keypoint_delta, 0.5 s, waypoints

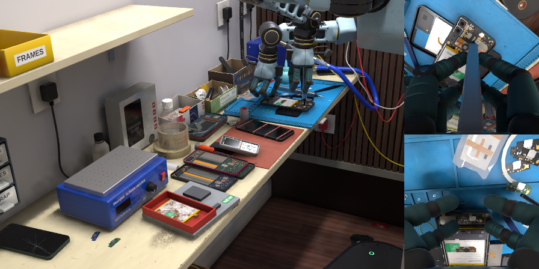R 173 632 1629, -8 100 5, 53 0 85, 25, tips 19 -21 109, 19 20 109, -19 23 110, -19 -23 110. L 270 568 1541, -8 100 3, 5 3 -100, 7, tips 19 13 131, 19 -10 131, -19 -5 130, -19 5 130. Base. Camera 645, -2 42 91, 100 5 0

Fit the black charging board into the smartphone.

R500496500502500505497500497t500501500i500500500m500498500r500503498 L500506500498499505499500492t499485494i501525487m500520488r500480488 B500500500
